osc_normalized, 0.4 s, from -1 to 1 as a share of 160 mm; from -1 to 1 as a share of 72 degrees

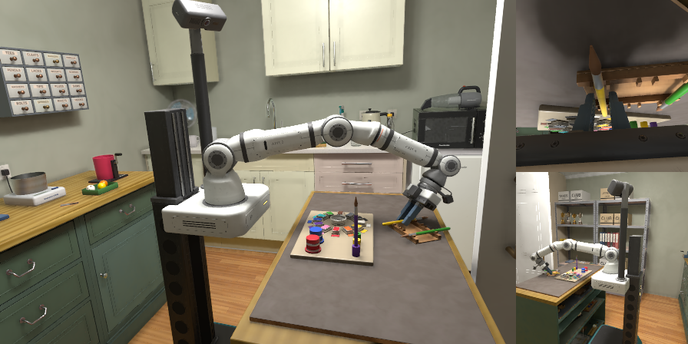R 660 99 35, -55 -34 -76, 53 -85 0, 18. Base. Camera 586 -1019 486, -35 91 -24, 94 34 -7

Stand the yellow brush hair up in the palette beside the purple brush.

[0.001, 0.000, -0.004, 0.000, 0.000, 0.000, 0.88, 0.000, 0.000, 0.000]
